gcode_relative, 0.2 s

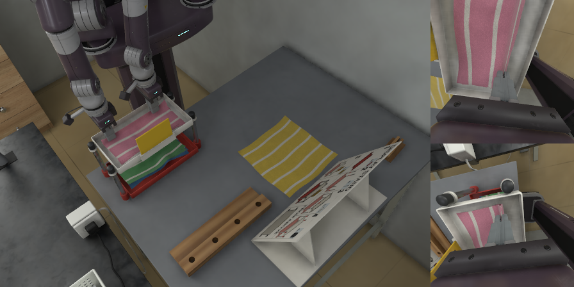R 272 -296 193, 1 0 -100, -99 -12 -1, 3. L 250 -126 192, 0 0 -100, -99 -14 0, 2. Base. Camera 1125 -352 1122, -54 27 -80, 53 84 -8

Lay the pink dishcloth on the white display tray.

T1 G91 G1 X-0.4 Y0.0 Z-0.2 A0.2 B0.1 C0.0 S8.5
T2 G91 G1 X-0.8 Y-0.5 Z0.2 A0.0 B0.0 C0.0 S17.2
